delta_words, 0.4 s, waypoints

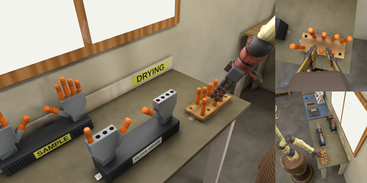R 325 554 730, -31 92 24, 62 0 79, 32. Base. Camera 651, -4 57 82, 100 8 0

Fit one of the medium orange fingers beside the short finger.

R right 0 tipaway 0 close 21 B500500500
